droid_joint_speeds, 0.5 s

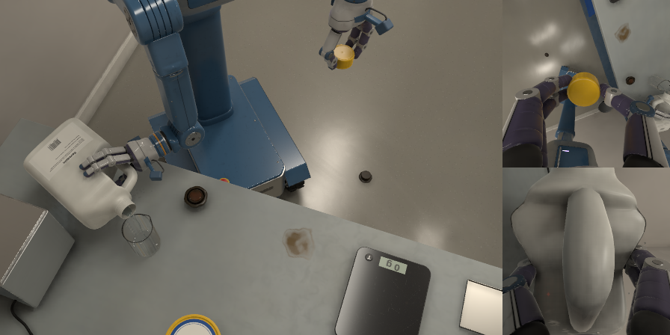R joints 117 -4 111 85 87 -8, 492 -441 1023, 16 -99 -1, 6 0 100, 112, tips 0 -73 142, 12 57 148, -12 55 148. L joints 153 -12 66 15 -83 113, 596 104 1264, 4 -7 -100, 31 -95 8, 37, tips 0 25 145, 12 -28 146, -12 -30 146. Torso joints 767. Camera 1166 -308 2036, -47 17 -87, 41 91 -5

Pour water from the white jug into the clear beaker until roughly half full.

[0.00, -0.01, 0.00, 0.01, 0.00, -0.02, 0.23, 0.000, 0.000, 0.000, 0.000, 0.000, 0.000, 0.000, 0.000, 0.000, 0.00, 0.00, 0.00, 0.00, 0.00, 0.00, 0.82, 0.000, 0.000, 0.000, 0.000, 0.000, 0.000, 0.000, 0.000, 0.000, 0.000]
